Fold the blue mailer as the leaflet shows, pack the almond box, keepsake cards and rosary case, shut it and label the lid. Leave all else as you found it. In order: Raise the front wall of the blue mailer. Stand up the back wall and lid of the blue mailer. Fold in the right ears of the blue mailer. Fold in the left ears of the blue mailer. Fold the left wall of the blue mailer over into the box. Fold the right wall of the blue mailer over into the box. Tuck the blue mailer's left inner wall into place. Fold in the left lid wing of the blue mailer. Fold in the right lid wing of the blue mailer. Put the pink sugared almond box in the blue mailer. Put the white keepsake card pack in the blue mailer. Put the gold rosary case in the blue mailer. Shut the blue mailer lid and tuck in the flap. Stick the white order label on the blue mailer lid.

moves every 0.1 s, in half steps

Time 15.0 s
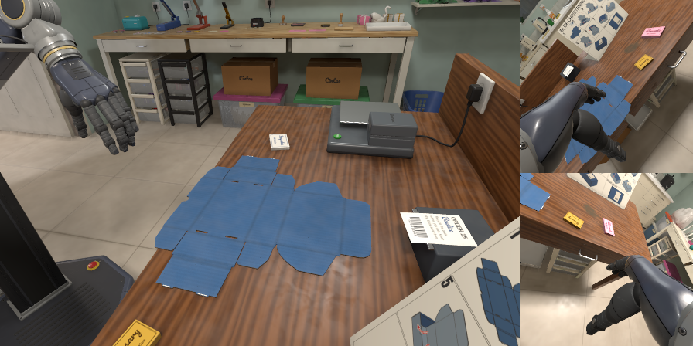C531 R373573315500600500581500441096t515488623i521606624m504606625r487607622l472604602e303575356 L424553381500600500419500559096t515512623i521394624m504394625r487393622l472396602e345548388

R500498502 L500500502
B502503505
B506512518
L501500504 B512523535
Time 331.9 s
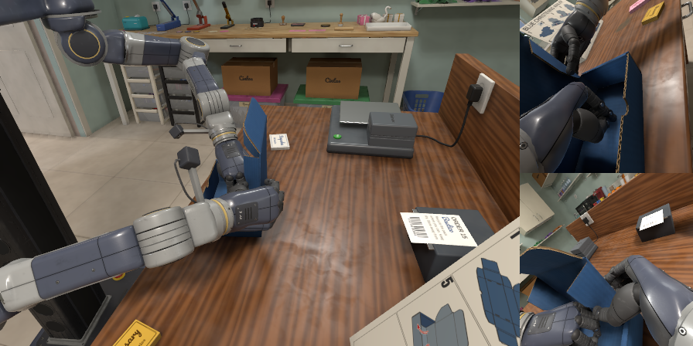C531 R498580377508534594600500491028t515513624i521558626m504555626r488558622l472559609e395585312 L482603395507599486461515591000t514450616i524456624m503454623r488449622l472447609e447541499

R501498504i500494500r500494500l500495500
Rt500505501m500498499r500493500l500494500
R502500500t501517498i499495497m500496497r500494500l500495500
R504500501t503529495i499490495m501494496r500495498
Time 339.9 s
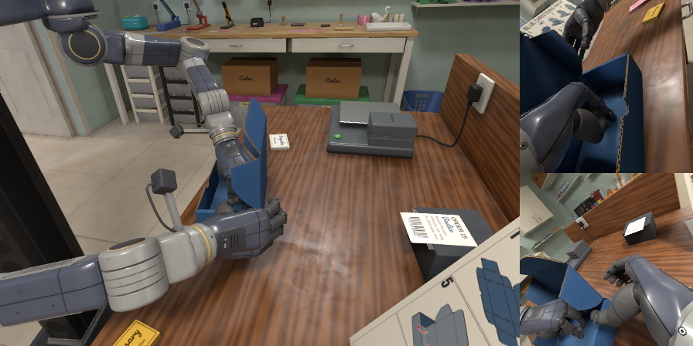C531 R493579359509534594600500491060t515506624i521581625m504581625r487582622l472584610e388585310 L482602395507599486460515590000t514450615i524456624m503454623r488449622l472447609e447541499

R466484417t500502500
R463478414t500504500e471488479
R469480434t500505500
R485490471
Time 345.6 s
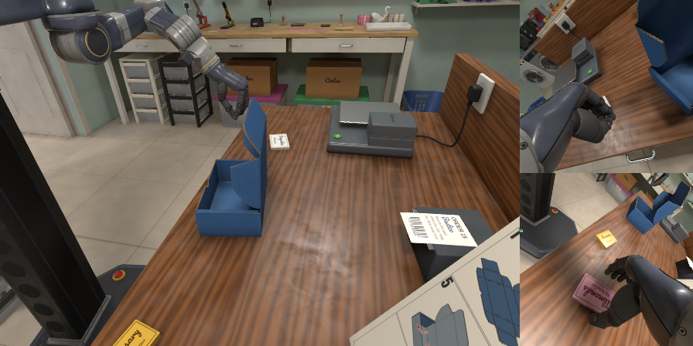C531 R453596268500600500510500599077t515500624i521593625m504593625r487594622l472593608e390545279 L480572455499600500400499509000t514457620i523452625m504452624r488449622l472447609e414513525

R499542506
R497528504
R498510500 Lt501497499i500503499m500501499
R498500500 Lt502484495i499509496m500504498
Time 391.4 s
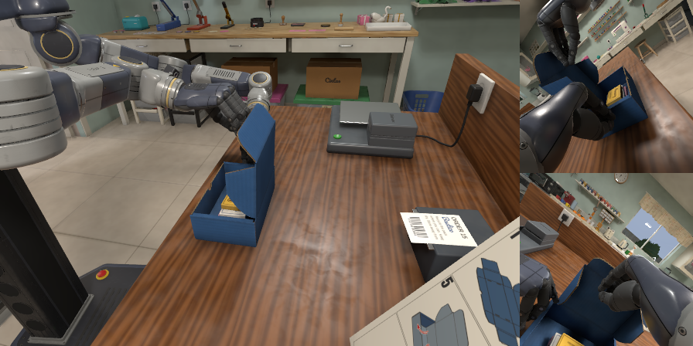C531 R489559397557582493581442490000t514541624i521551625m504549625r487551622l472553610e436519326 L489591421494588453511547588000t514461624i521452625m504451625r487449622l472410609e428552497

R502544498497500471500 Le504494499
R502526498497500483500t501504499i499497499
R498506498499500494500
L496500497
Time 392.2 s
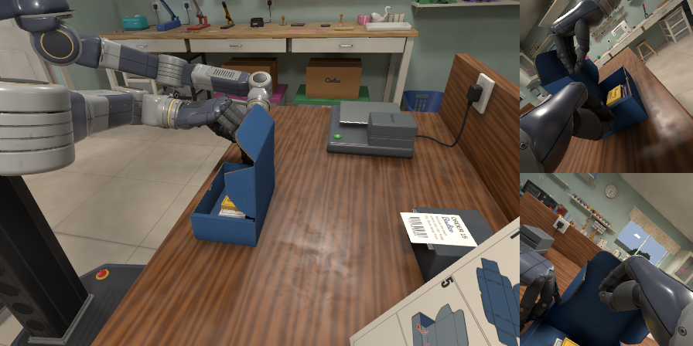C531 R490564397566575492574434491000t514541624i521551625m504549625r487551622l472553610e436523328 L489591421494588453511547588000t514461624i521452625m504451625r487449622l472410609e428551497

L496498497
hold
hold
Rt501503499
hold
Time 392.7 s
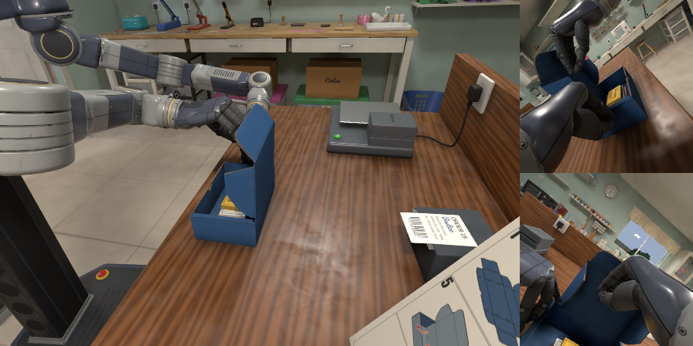C531 R490564397566575492574434491000t514541624i521551625m504549625r487551622l472553610e436523328 L489591421494588453511547588000t514461624i521452625m504451625r487449622l472410609e428551497

R496488499501500508500t501501499i500499500m500502500r500502500l500501500 L498498498
R492468499502500521500t500494500i501508501m500510501r500508501l499508500
R488452498503500527500t501485501i500514501m500515502r500516501l499512500
R488448500503500529500t501483501i500517500m500517501r500516500l501513500
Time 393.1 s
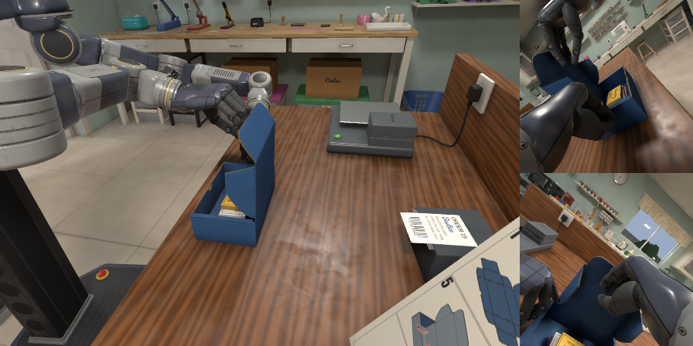C531 R488557397553584494584446489015t515531625i521561626m504561627r487563623l472563610e436519326 L489591421494588453511547588000t514461624i521452625m504451625r487449622l472410609e428551497

R493448503503500529500i500513499m500512499l500509500e497468495
R501450504503500527500i500506499m500509498r500505499l501508499e498466502
R509456506503500529500m500506499
R517464507503500529500m500503500l500503500
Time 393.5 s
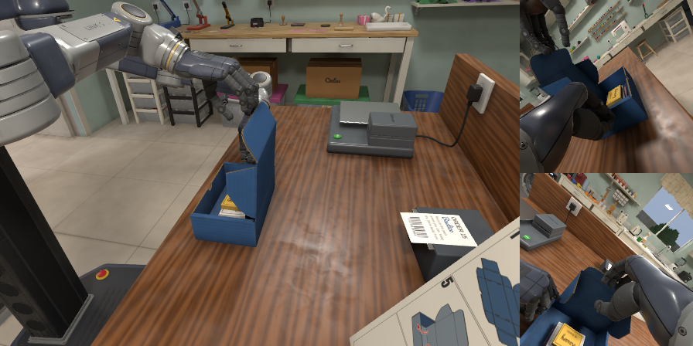C531 R489547399533594496594467488033t515523625i521570625m504573625r487570621l473572609e435513326 L489591421494588453511547588000t514461624i521452625m504451625r487449622l472410609e428551497

R525472511503500529500m500499501
R530478512503500531500
R532480512503500531500m500498500
R534480512503500529500
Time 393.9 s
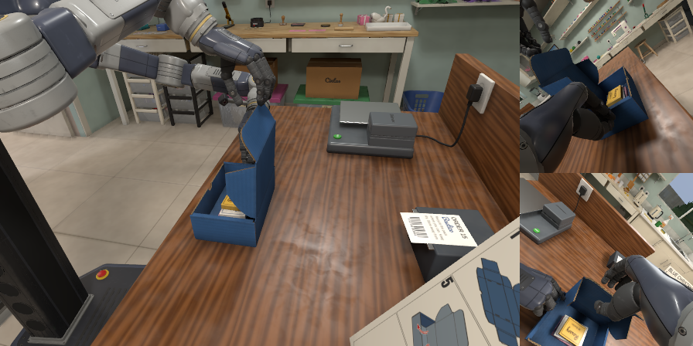C531 R495543402509600498599491487032t515523625i521570625m504570625r487571621l472573609e437510332 L489591421494588453511547588000t514461624i521452625m504451625r487449622l472410609e428551497

R534480512503500529500
R532480512505500531500e507484554
R523484510504500523500e502484543
hold
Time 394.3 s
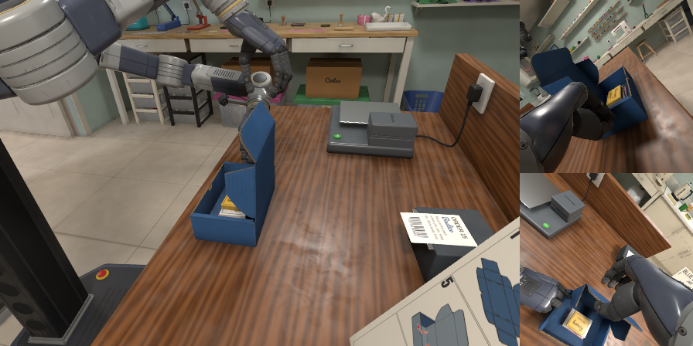C531 R501539405489599501599511488032t515523625i521570625m504570625r487571621l472573609e438507342 L489591421494588453511547588000t514461624i521451625m504451625r487449622l472410609e428551497

R501498496500500500500
hold
hold
L500490510
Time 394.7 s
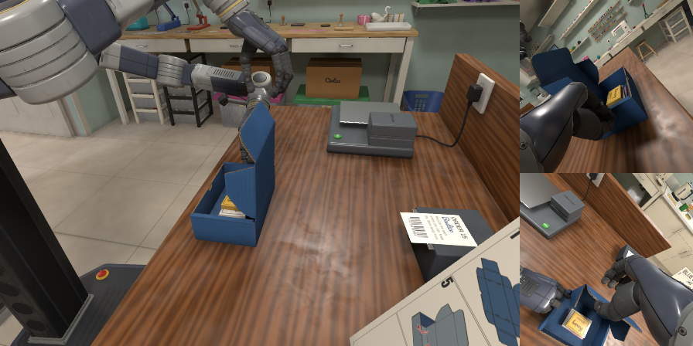C531 R501539404490599501599510488032t515523625i521570625m504570625r487571621l472573609e438507343 L489591421494588453511547588000t514461624i521451625m504451625r487449622l472410609e428551497

L506478521500502500500
L520458524500510500500
L529446517500518500500
L519462507500514500500
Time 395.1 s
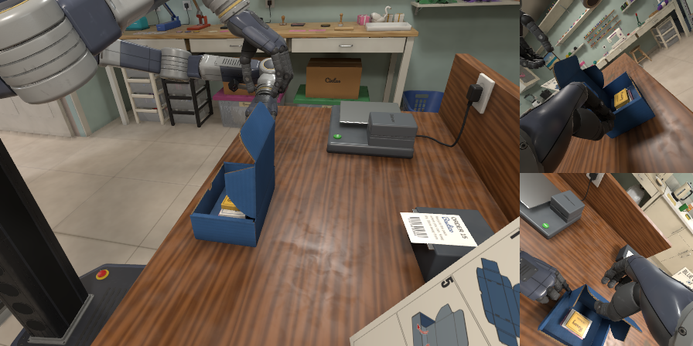C531 R501539404490599501599510488032t515523625i521570625m504570625r487571621l472573609e438507343 L494582426490588453518547586000t514461624i521451625m504451625r487449622l472410609e433546493

L504486501
R496498499
hold
hold
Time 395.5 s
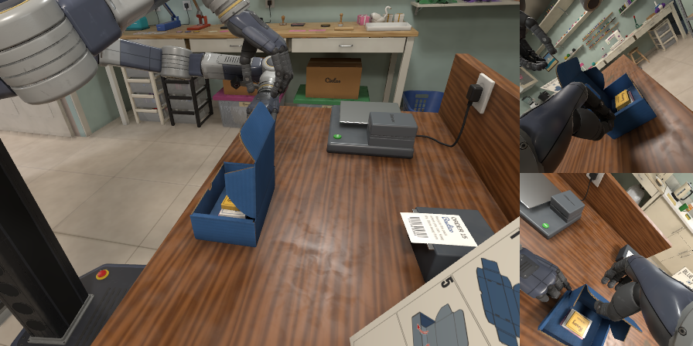C531 R501539404490599501599510488032t515523625i521570625m504570625r487571621l472573609e438507343 L494581426490588454519547586000t514461624i521451625m504451625r487449622l472410609e435544492

hold
Lt501496499i500499500l496499500
Ll498512503
Ll498512503
Lt501495499i500499500l499512502
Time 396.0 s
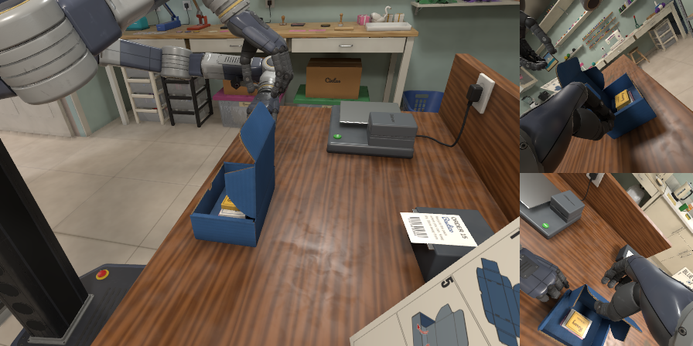C531 R501539404490599501599510488032t515523625i521570625m504570625r487571621l472573609e438507343 L494581426490588454519547586000t514461624i521452625m504451625r487449622l469421612e435544492

Ll500512501
Li499500500l500512500
Ll501511500
Ll502508499
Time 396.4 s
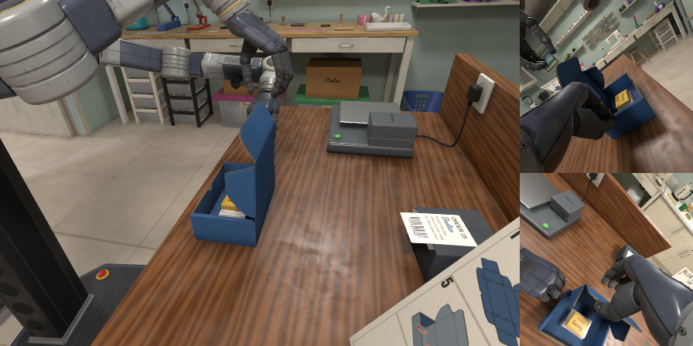C531 R501539404490599501599510488032t515523625i521570625m504570625r487571621l472573609e438507343 L494581426490588454519547586000t514460624i520451625m504450625r487449622l469436612e435544492

Lt502495499i500501499l502506499
hold
Ll502503499
Ll502503499
R494498497500500498500t500506500i500496500m500496500r500496500l500496500 L497500493
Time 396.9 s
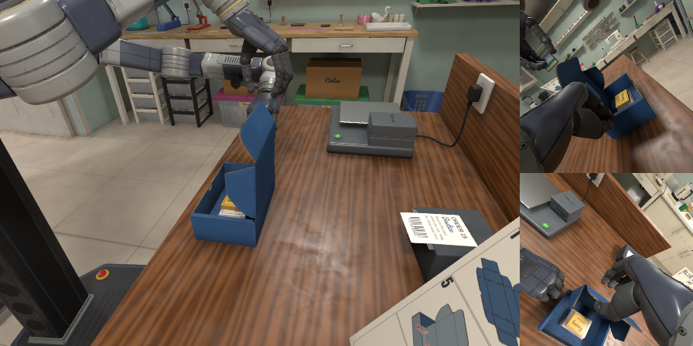C531 R501539404490599501599510488032t515523625i521570625m504570625r487570621l472573609e438507343 L494581426490588454519547586000t514460624i521452625m504450625r487449622l472442610e435544492

R486498489498502489500i500495500r500495500l500495500 L492510474l501502499e506500491
R475498479498506479500t500506499i500495500m500496500r500495500l500495500 L488522455l501502499
R470498472497506473500t500505500i500495500m500495500r500495500l500495500 L489526459l501502499
R470498474497506473500t499504500i500495500r500495500l500494500 L493526472l501502499
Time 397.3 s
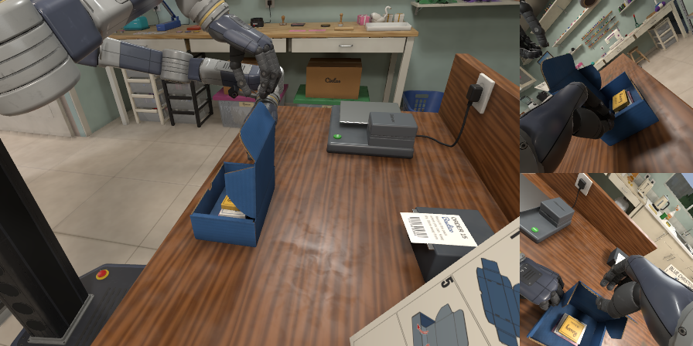C531 R496539400507600499599493484018t516531625i521563625m504564625r487564621l472566609e437507335 L492586419490588454519547586000t514460624i521452625m504450625r487449622l473445609e435546490

R472498477496506475500t499504500i500495500m500495500r500495500l501494500 L496526487l501502499
R472498477496506475500t500505500i500495500m500495500r500495500l501494500 L496526497l501502499
R472498477496506475500t500505500i500495500m500495500r500495500l500494500 L498524500l501501499
R476502477496506477500t500505500i500495500m500495500r500495500l500494500e492496478 Ll501501499
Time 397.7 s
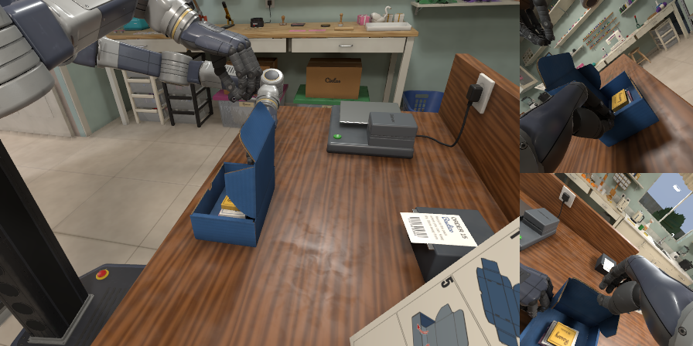C531 R491538395526596495594473480006t515536625i521557626m504558625r487557622l472558610e435507327 L492587418490587452519549585000t514460624i521450625m504450625r487449622l474447608e435548488

R486502485498504487500t500505500i500494500m500495500r500495500l500494500e494492489 Ll500501499
R497500495499500496500t500505500i500494500m500495500r500495500 L496524497
Ri500497500m500497500r500496500
Rt501509497i500494498m500497499
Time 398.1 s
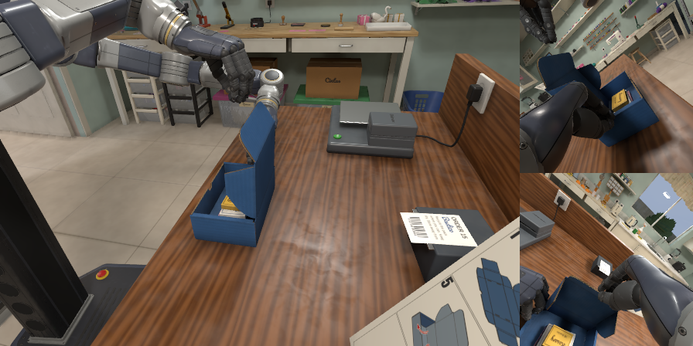C531 R490539394530595494593469480000t515540625i521551626m504552625r487551622l472553610e434506326 L492587418490587452519549585000t514460624i521450625m504450625r487449622l474448607e435548488

Rt502520492i499488495m500495498
Rt502521491m500495497
Rt502509497i499497498m500498499
Rt502502500i500501500m500500501
Rt501502499
hold
Rt501503499i500501500
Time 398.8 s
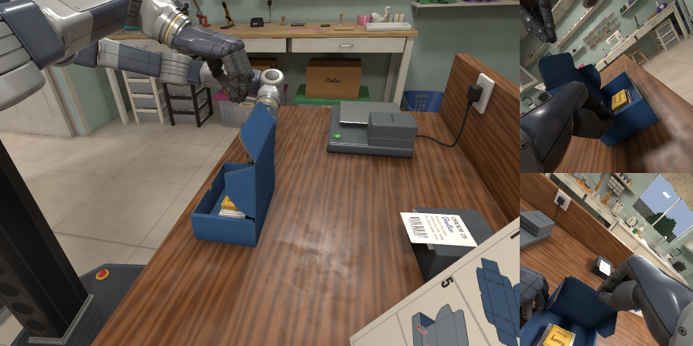C531 R490538394530595494593469480000t514540624i521549625m504550625r487551622l472553610e434506326 L492587418490587452519549585000t514460624i521450625m504450625r487449622l474448607e435548488

R503500496t501504499
hold
hold
hold
hold
Ri501502500
hold
Rt501503499
hold
hold
hold
Rt500504499
hold
hold
Rt501503499
hold
hold
hold
Rt501504499
hold
hold
hold
hold
hold
hold
hold
hold
hold
Rt500503499
hold
hold
hold
hold
hold
hold
hold
hold
Rt501504499
hold
hold
Rt501503499
hold
hold
hold
Rt501504499
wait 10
Rt500503499
hold
hold
hold
hold
hold
hold
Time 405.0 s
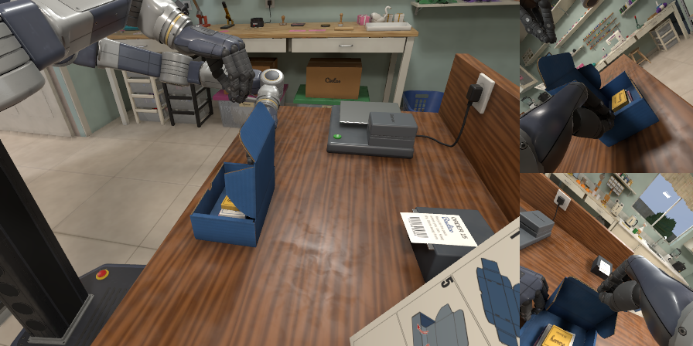C531 R490538394530595494593469480000t513541624i522549625m504550625r487551622l472553610e434506326 L492587418490587452519549585000t514460624i521450625m504450625r487449622l474448607e435548488

R507504495 L497510495
R513508494500500502500 L497498493
R516510493t501504499 L496490489
R511510494 L494488487
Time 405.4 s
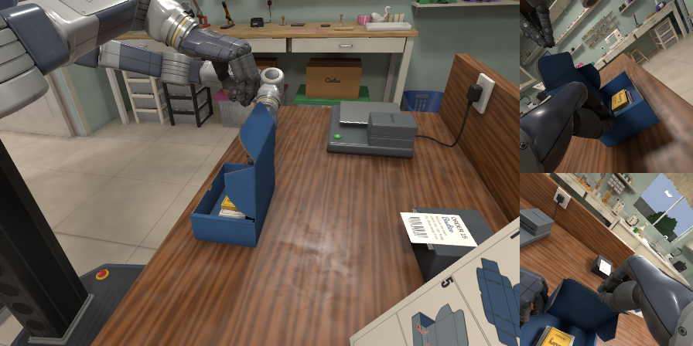C531 R493540393529596493593470480000t513541624i522549625m504550625r487551622l472553610e434507325 L492587417489588454519548586000t514460624i521451625m504451625r487449622l474448607e435548489

R505504495502500500500 L494498491
R498500498t501503499 L496512497e501496496
R498500500500500500500 L498518500e501498494
L498524500
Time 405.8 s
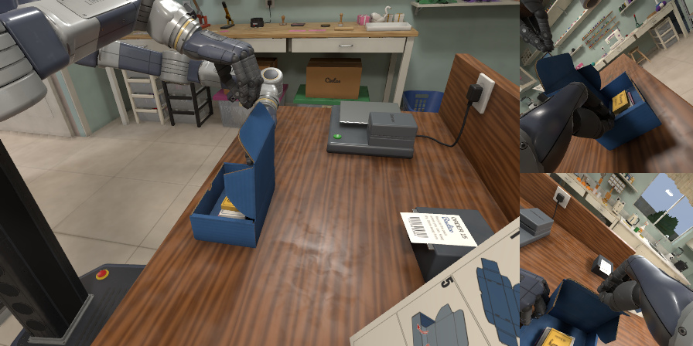C531 R493541392529596494593471480000t514541624i522549625m504550625r487551622l472553610e434508325 L492587416490588453519548586000t514460624i521451625m504450624r487449622l474448607e435547489

Rt501504499 L498526500
hold
hold
hold
Rt501503499
hold
hold
hold
hold
Rt501504499
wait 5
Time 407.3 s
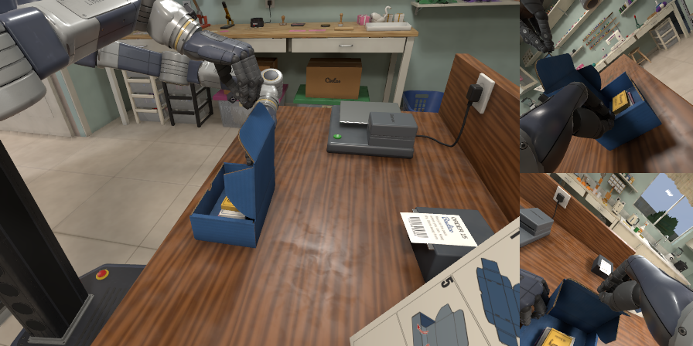C531 R493541392529596494593471480000t514541624i522549625m504550625r487551622l472553610e434508325 L492587416491587452519549585000t514460624i521451625m504449624r487449622l474448607e435548488

R503508496t501503499
R507514495
R509516496
R509518496
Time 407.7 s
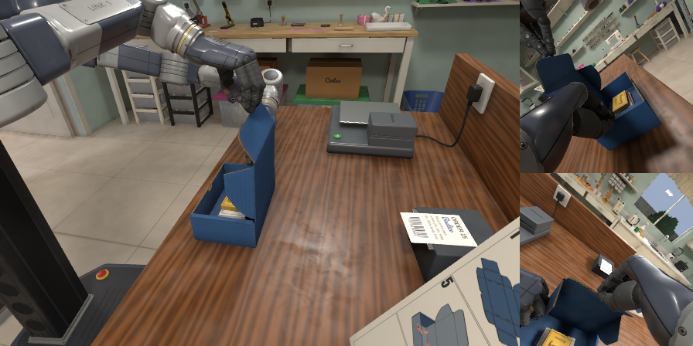C531 R495543392529596494593471480000t514541624i522549625m504550625r487551622l472553610e434509325 L492587416491587452519549585000t514460624i521451625m504449624r487449622l474448607e435548488

R505522497497502491500
R496526499497500483500t501508497i500497499m501498499r500496500l500496500
R487530502497500481500
R483536503497500481500t501508498i499497499e502514500
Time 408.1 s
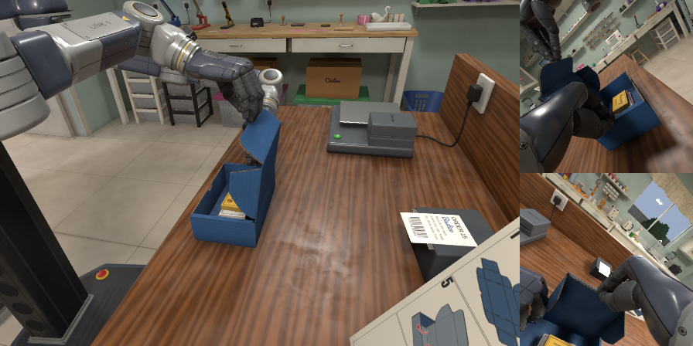C531 R494548392538592492590461480000t514541624i522549625m504550625r487548622l472550610e434512324 L492587416491587452519549585000t514460624i521451625m504449624r487449622l474448607e435548488

R483538503495500481500t502508498m500499499e503512505
R486540501495500481500e504518509
R490542500495500481500t502508498e505524507
R494542499496500479500t502509498i499495498e506524513
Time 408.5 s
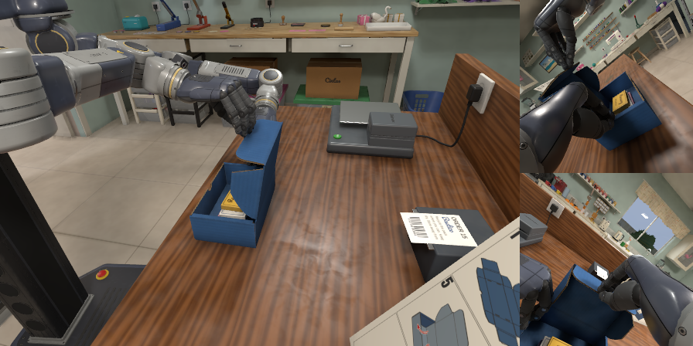C531 R491555393552585489583447482000t514542624i522550625m504551625r487547622l472549610e435516326 L492587416491587452519549585000t514460624i521451625m504449624r487449622l474448607e435547488

R500544498496502477500e507524518
R504542499496500477500
R504528499t502505499i499500500m500499500r500504500l500504500
R502520498500500498500t502506498i499499499m500498500
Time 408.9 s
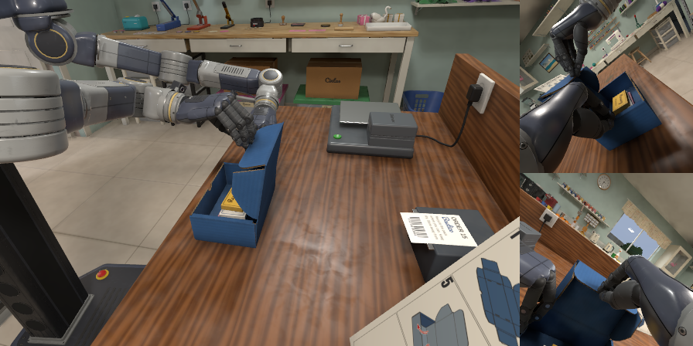C531 R492561393564575486574434484000t513542625i521549625m504552625r487548622l472550609e436520328 L492587416491587452519549585000t514460624i521451625m504449624r487449622l474448607e435547488

Rt503509498i499497499m500497500
R505518497t503510496i500495498m500496499
Rt503511496
hold
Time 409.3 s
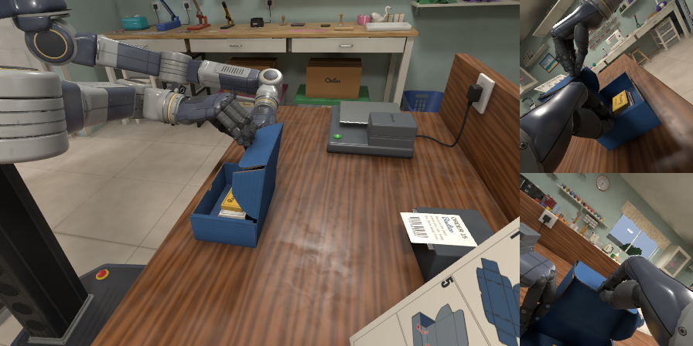C531 R492561393565575486573433484000t513543624i521549625m504552625r487551622l472553610e437520329 L492587416491587452519549585000t514460624i521451625m504449624r487449622l474448607e435547488

hold
R500496498503500517500t503507498i499499500m500498500r500502500l500502500
R496476499505500529500t503497500i500507501m500506501r500508500l500506500
R496456499507500530500t502485500i501517500m500515500r500516501l498515500e493468482
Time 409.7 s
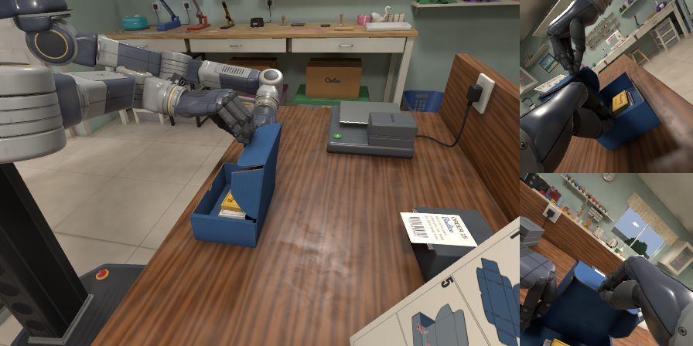C531 R491559393556582487580442483000t513542624i521551626m504553625r487554622l472555609e436518327 L492587416490587452519549585000t514460624i521451625m504449624r487449622l474448607e435547488

R494450501507500528500t502485500i501520500r500517500l500517500e494466489
R498450502505500527500t500485500i500516498m500512500e495468495
R508456503505500529500i499510498l501506500
R517464507505500529500i499502500
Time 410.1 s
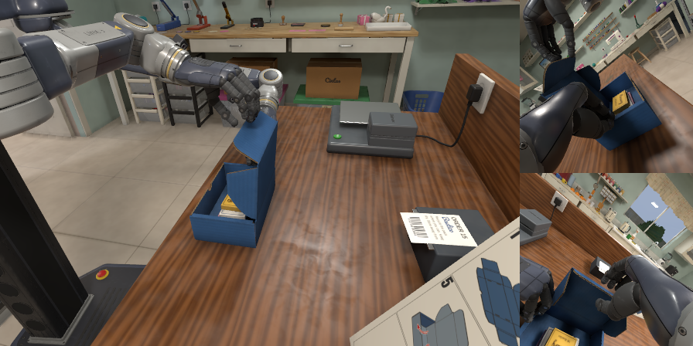C531 R490548393537593492590462480030t515525624i521571625m504570625r487570622l472572610e435511325 L492587416491587452519549585000t514460624i521451625m504449624r487449622l474448607e435548488

R523470508505500527500
R529476509507500530500
R533482510507500530500
R533484510507500530500
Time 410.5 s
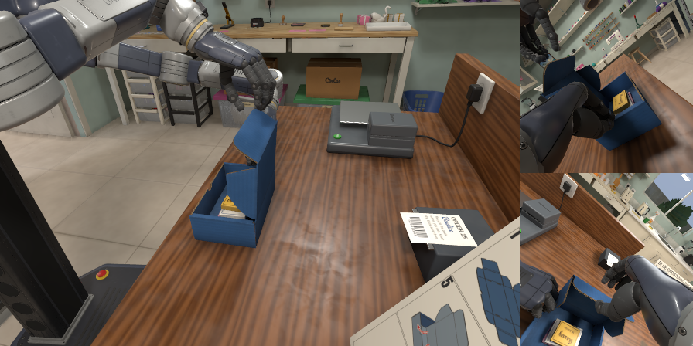C531 R496543396515599497596485479032t515524624i521571625m504570625r487571622l472573610e436510330 L492587416491587452519549585000t514460624i521451625m504449624r487449622l474448607e435548488

R533482510507500530500
R533482510505500529500e505484541
R531486510505500527500
R519492506503500515500
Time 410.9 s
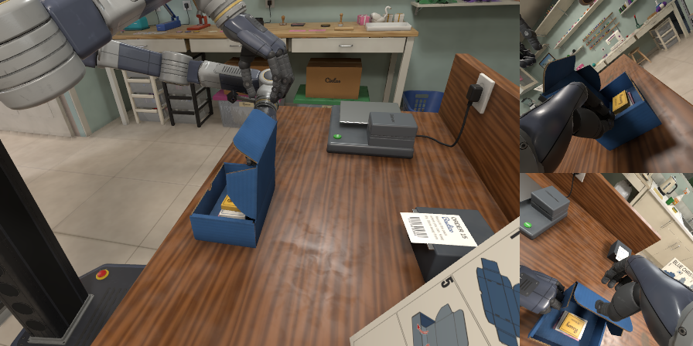C531 R502539398492600502597508478032t515524624i521571625m504571625r487571622l472573610e438507340 L492587416491587452519549585000t514460624i521451625m504449624r487449622l474448607e435548488

R506498499501500504500
hold
hold
L498524500491500504500
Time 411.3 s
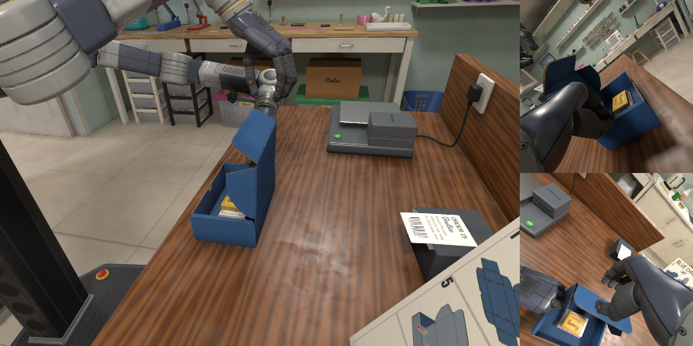C531 R502539398490599502597511479032t515524624i521571625m504571625r487571622l472573610e438507341 L492587416491587452519549585000t514460624i521451625m504449624r487449622l474448607e435548489

L500524500479500506500
L500522500474502508500
R498504498 L500522498474502508500
R494520497 L499520496485500505500
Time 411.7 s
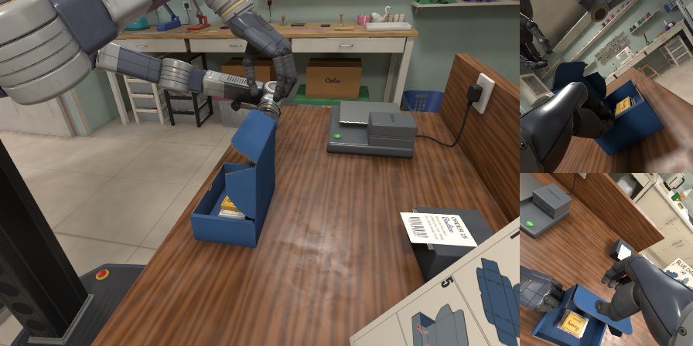C531 R502539399490599502597510479032t515524624i521571625m504571625r487571622l472573610e438507341 L492587416486575436517566573000t514460624i521451625m505449624r487449622l474448607e435553483

R492538497
R490544498
R490540498500502498500
R490536498
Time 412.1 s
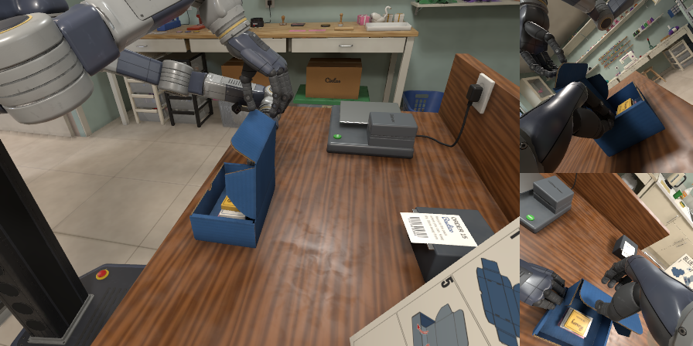C531 R500548399491600502597510478032t515524624i521571625m504571625r487571622l472573610e438512338 L492587416486574434517568572000t514460624i521451625m505449624r487449622l474448607e435553483

R490532500
R488532500500500498500e501512494
R488532498e498510487
R488532498500500498500t501499500 L497516491
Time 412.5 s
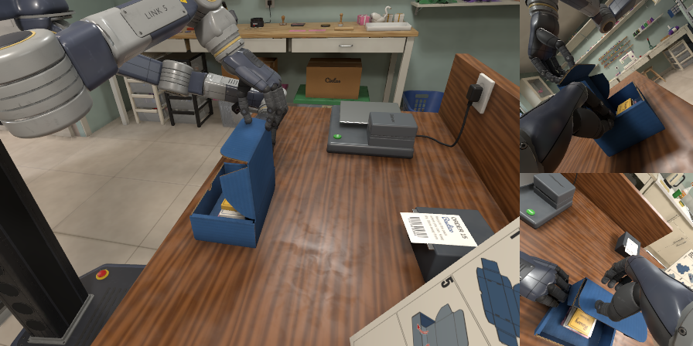C531 R498555399492600502597508478032t515524624i521571625m504571625r487571622l472573610e438515336 L492587416486574434517568572000t514460624i521451625m505449624r487449622l474448607e435553483

R486532499499500496500
R479530502497500493500
R475532504498500489500
R473532503498500487500t500501500
